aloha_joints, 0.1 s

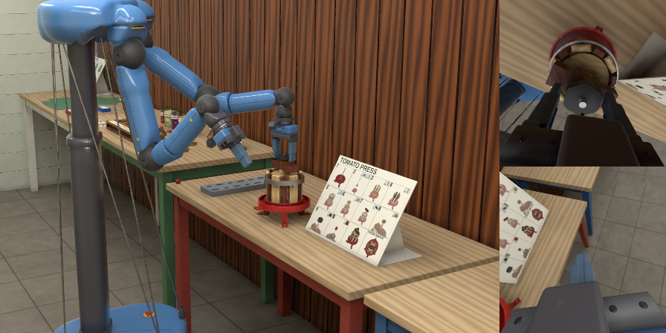R joints 38 8 128 1 -94 0, 460 -514 1093, 53 -41 -75, -61 -79 0, 0. L joints -28 50 50 0 -100 71, 630 -77 1004, 1 0 -100, 68 -74 1, 67. Torso joints 745. Base. Camera 317 -2834 1673, 6 97 -25, 100 -7 0
[-0.489, 0.879, 0.873, 0.000, -1.745, 1.232, 0.71, 0.670, 0.142, 2.234, 0.009, -1.647, -0.003, 0.00, 0.745, 0.000, 0.000, 0.000]

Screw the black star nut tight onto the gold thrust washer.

[-0.491, 0.877, 0.875, -0.003, -1.746, 1.687, 0.71, 0.670, 0.142, 2.234, 0.009, -1.647, -0.002, 0.00, 0.745, 0.000, 0.000, 0.000]
